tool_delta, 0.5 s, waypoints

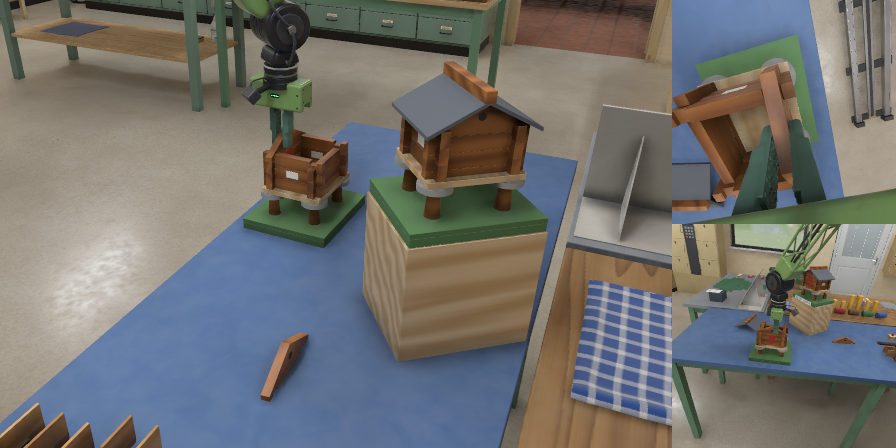R -96 524 1240, 0 100 0, -91 0 42, 13. Base. Camera 676, 1 49 87, 100 -2 0

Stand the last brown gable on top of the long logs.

R500500499500500500510 B500500500
